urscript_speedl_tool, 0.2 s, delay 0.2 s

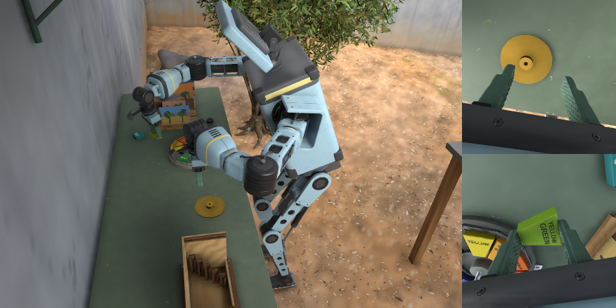R -357 996 1474, 13 99 9, -61 0 79, 49. L -128 930 1080, -1 100 0, -14 0 99, 62. Base. Camera 1071, -1 61 80, 100 1 0

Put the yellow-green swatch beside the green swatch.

speedl(in_tool([0.031, -0.132, -0.014, -0.28, 0.00, -1.67]), a=5) # right
rq_move(168) # right
speedl(in_tool([0.000, 0.000, 0.000, 0.00, 0.00, 0.00]), a=5) # left
rq_move(112) # left
set_base([0.000, 0.000, 0.00])
